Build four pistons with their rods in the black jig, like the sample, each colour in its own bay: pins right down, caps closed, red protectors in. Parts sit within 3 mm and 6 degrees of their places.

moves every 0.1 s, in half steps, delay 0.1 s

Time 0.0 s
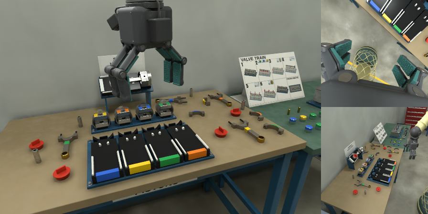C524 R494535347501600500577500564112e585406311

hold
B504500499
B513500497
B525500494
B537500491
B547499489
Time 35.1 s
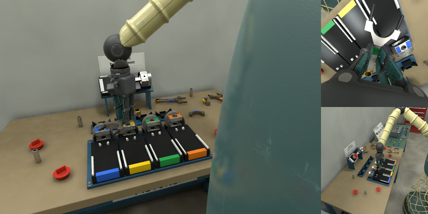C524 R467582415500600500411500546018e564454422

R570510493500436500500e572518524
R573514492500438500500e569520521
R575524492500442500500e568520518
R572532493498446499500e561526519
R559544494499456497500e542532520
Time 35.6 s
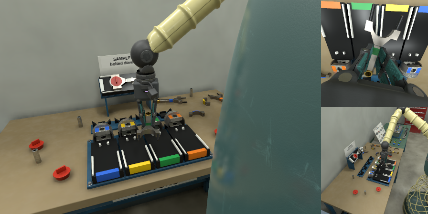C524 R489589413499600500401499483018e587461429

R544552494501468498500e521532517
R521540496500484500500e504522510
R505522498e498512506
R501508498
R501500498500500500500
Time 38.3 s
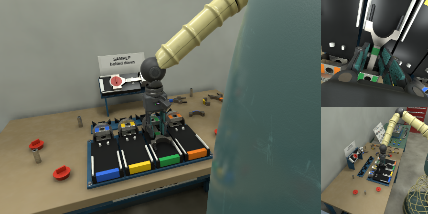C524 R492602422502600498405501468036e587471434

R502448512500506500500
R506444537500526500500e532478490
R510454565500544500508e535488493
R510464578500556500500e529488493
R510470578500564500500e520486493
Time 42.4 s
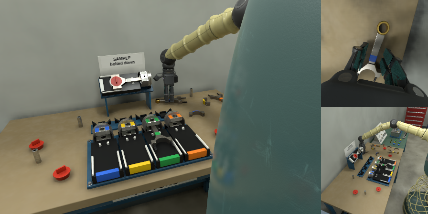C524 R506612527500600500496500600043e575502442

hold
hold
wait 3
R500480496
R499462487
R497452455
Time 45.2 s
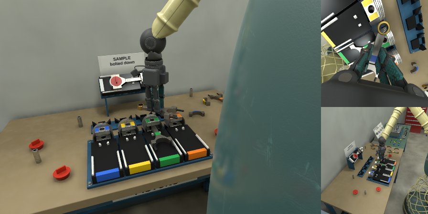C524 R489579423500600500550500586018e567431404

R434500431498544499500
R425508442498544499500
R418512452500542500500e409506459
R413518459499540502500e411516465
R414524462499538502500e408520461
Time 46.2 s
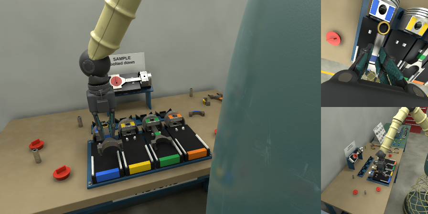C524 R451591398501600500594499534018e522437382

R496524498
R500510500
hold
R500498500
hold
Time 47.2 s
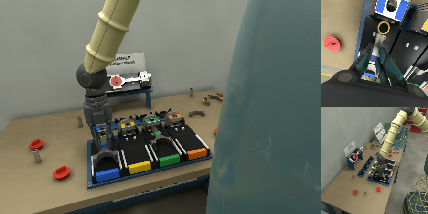C524 R448600397500600500595500532018e515444383

R498508506499500497500
R499502508e501512513
R496498514e505508515
R496498516e503506512
R496496516e502506510
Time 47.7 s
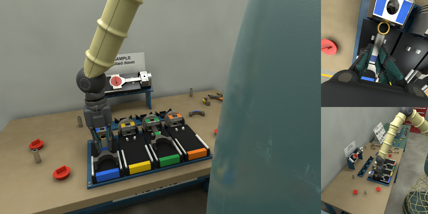C524 R447602399502600499595498531018e515446385

R495496517e504508510
R495496522e503510512
R495498522e503508512
R496498520e502508512
R497498512e500506504
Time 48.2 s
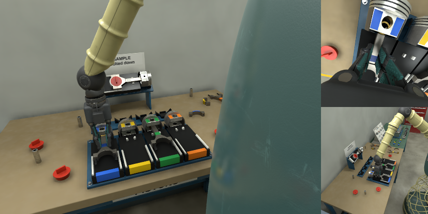C524 R445602405502600499595499531018e516448388

R500500504501500498517e500502500
hold
hold
hold
hold
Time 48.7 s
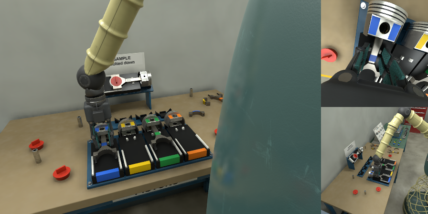C524 R445602406502600499595498531036e516449388

hold
R503480499
R513462501
R548466509
R584482518499500502508
R609494524e567464522
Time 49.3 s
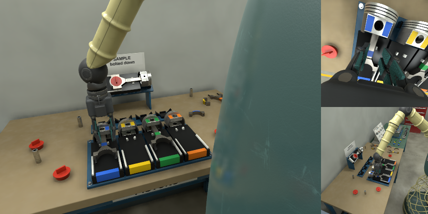C524 R453596408502600499595498531036e524441389

R619500526500500500500e571466523
R623502523e569470522
R621504523e568474520
R620504524e568478518
R621504527500500500500e568480518
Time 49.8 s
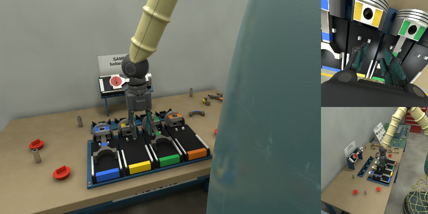C524 R482596414501600499595499531044e540434394

R621504527e569480516
R620504524e571484517
R620504524e574488516
R620504524e573488513
R622504525e574490514
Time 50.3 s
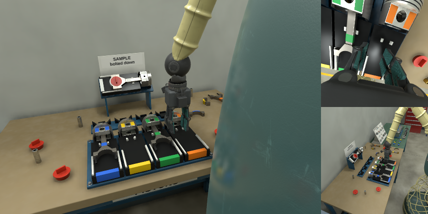C524 R516597422500600499595500531044e561430400

R621504527503500499500e579492514
R620504524e580494510
R622504525e584496507
R621504527e588500507
R621504527e592502504
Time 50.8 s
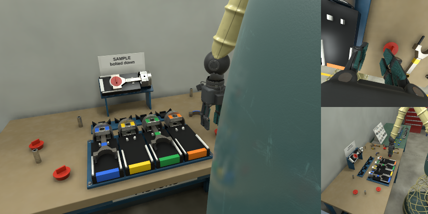C524 R553599430500600500595500531044e591428404

R620504524500500500500e593504500
R617506525e592506498
R604508522e577510498
R581510519e557512498
R549512512e527510503
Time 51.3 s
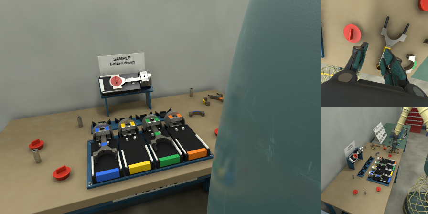C524 R581600436499600499595502532044e613430404

R521512507e500508506
Re489502506
R499500502
hold
R500500500
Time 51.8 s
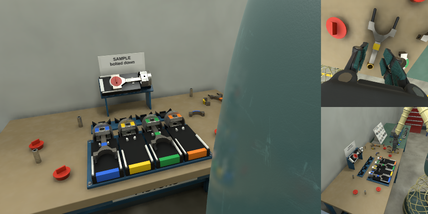C524 R588603438500600500595501531044e617432405

hold
hold
R501522503
R502542505
R500540504
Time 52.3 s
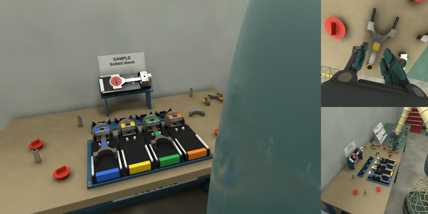C524 R588605438500600500595500531044e615434407

R500524500
R501508498
R499500497
hold
R500500500500500500466
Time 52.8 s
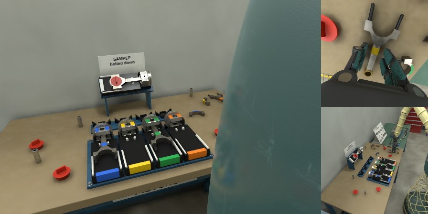C524 R589611438500600500595500531044e611438412

hold
hold
hold
hold
hold
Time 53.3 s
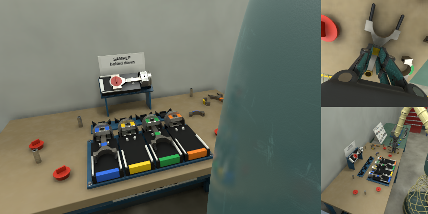C524 R589611438500600500595501531018e611438412

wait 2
R486478496501494498500
R469458491501486498500e507472473
R446448484500474500500e509470469
R429448477500460500500e501472472
R422452478500452500500
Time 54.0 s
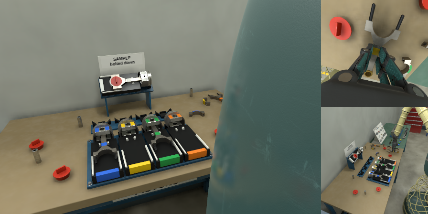C524 R582604437500600500591500542018e611433407

R422456480500448500500
R424458479499444502500
R427460478501442503500
R429462479501442503500e517502496
R426466480500440500500e519510506
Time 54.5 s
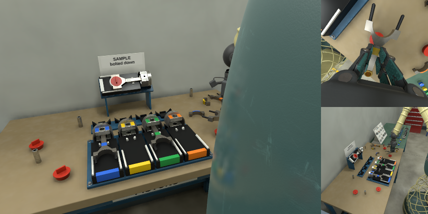C524 R561592431500600500559500581018e612429403

R428468481500438500500
R430472481499436502500
R429474479499436502500
R429476479501436503500e496520520
R428478481501436503500e493522523
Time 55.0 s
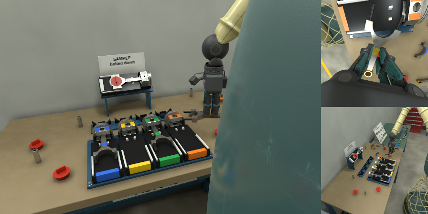C524 R542584425501600500502500600018e613431405

R428482481500436500500e485524526
R429486479500436500500
R427488478499436502500
R426490480499436502500
R426494480499436502500e462528528
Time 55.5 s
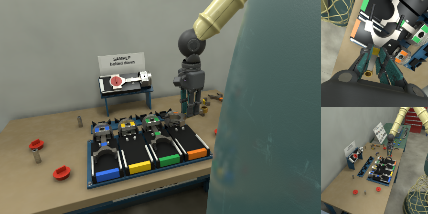C524 R520580418501600500438500578018e604438413

R424500479499436502500e457530530
R424504479499438502500e450530527
R422506478502440501500e444530524
R421508476502440501500
R421514477499442502500
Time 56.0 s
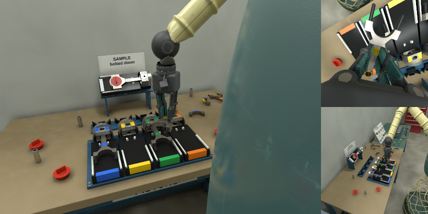C524 R501581413501600500406501534018e592445419

R421518477499446502500
R419526477499448502500
R421534477500452500500e425546518
R434548481500460500500
R453556487499470502500
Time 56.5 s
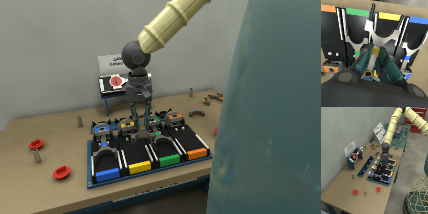C524 R478588407501600500402501482018e571455424

R477544493499486502500
R493526497
R500510500
R502502501500500500500
hold
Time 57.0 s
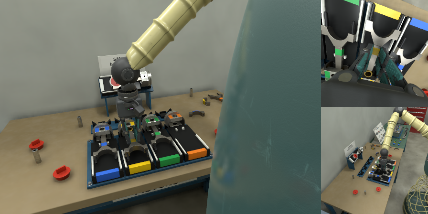C524 R472598405500600500405500469018e561462426

hold
hold
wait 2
R503498499
hold
hold
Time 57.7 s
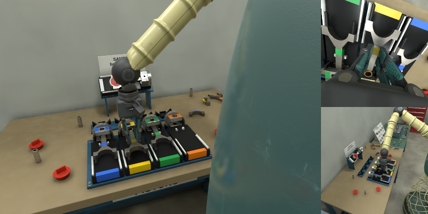C524 R472598405500600500405500469018e562462426

hold
R497510501
R497522503498500499500
R497520503496500498500
R498508504
R499502508
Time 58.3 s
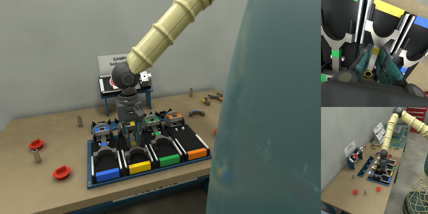C524 R472602405501600499405501469018e560465427

R496500514
R496500516500500500500e506512507
R496500516
R495500517
R493500521
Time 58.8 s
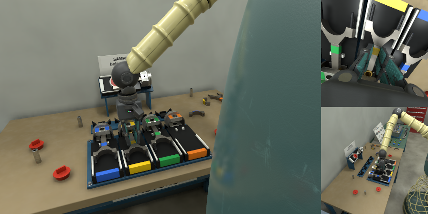C524 R470602409501600498405500468018e561467428

R493500523
R493500521
R497500512
R498502504500500500517
hold
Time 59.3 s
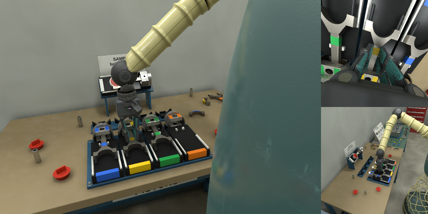C524 R469602414501600498405500469018e562468429

hold
R500500500
hold
hold
hold
R500472500
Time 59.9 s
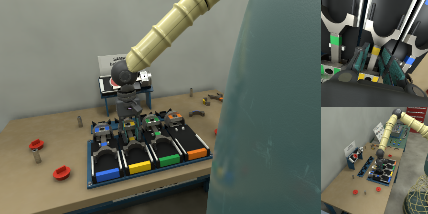C524 R469602414501600498405500468036e562469429

R507444505500502500500
R533442529502516501500e557470498
R561460556500532500508e578478505
R575476570500540500500e583482504
R576488571500544500500e577488502
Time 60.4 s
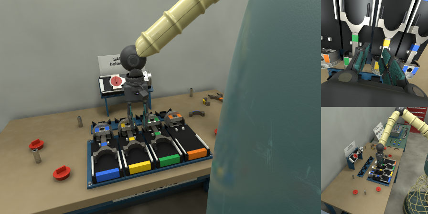C524 R478591423500600498401500485040e573462429

R573490570500550500500e570488499
R570492566500552500500e562488496
R570494566501554498500e556490495
R570496566501556498500
R567498563500558500500
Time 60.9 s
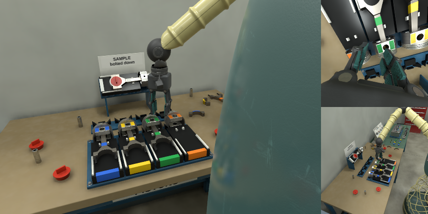C524 R500589444499600499408500539044e596459428

R565498562500560500500
R565498562501560498500e540494493
R563500561501560498500
R564502559501560498500
R564502559501562498500
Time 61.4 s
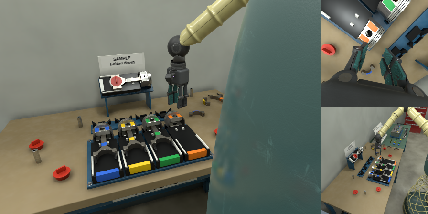C524 R516589460499600499440500580044e606457427

R562502559500562500500e526498496
R561502561500562500500e528500496
R563504561501562498500e519500497
R563506561501560498500
R564508559501560498500
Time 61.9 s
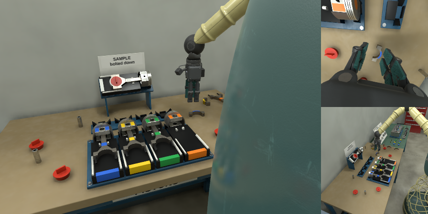C524 R536590479499600499501501600044e614457425

R564508559501560498500
R566510560500560500500
R567512563500560500500e511512505
R567514563501558498500e508516508
R567514563501556498500e505518509
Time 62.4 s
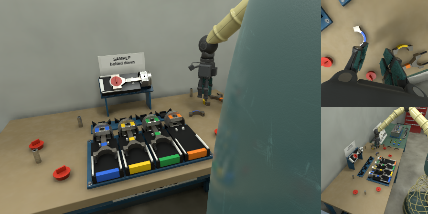C524 R554594496499600500556501583044e617460426

R566514565501554498500e504520510
R570514566501552498500
R573518568500548500500
R573520568502544501500
R569520564501538498500
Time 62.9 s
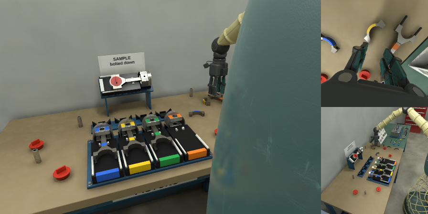C524 R574598515499600499588501547044e619468430

R556518554501530498500
R532518533503516499500
R514514513503506499500e506518507
R504506502e506510502
Re501504503
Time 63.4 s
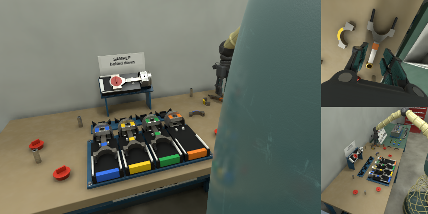C524 R582603524500600500594500533044e619474433

hold
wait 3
R498498499
hold
R496498498
hold
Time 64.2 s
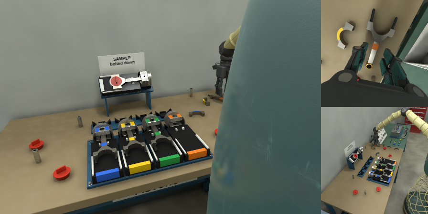C524 R582603524500600500594500533044e619474433

hold
hold
R498522499
R498542499
R500540500
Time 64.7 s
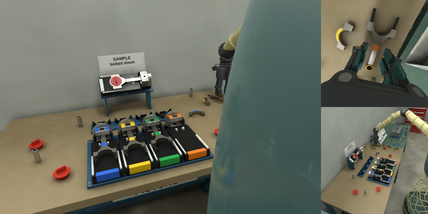C524 R582606523500600500594500533044e618475434

R500526500
R498510499
hold
hold
R499498497500500500466
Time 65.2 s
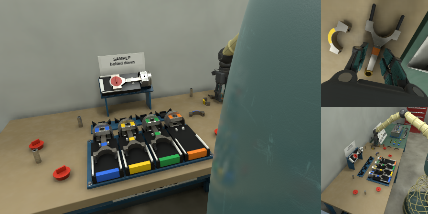C524 R582611524500600500594500533044e617479435

hold
hold
hold
hold
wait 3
R496474494500496500500
